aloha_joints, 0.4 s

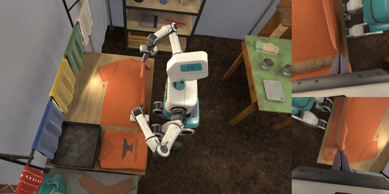R joints 140 66 -100 123 -62 101 -43, 344 -269 986, 20 4 -98, 96 20 20, 4. L joints 136 61 -123 127 -59 90 -30, 298 256 861, -18 0 -98, -98 -2 18, 3. Torso joints 199. Base. Camera 306 747 2304, -1 -46 -89, -99 -9 6
[2.377, 1.060, -2.148, 2.217, -1.034, 1.568, -0.532, 0.03, 2.446, 1.157, -1.742, 2.145, -1.075, 1.765, -0.745, 0.03, 0.199, 0.000, 0.000, 0.000]

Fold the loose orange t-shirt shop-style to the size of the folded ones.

[2.361, 1.051, -2.152, 2.203, -1.046, 1.559, -0.542, 0.02, 2.383, 1.243, -1.805, 2.199, -1.252, 1.581, -0.924, 0.04, 0.199, 0.000, 0.000, 0.000]
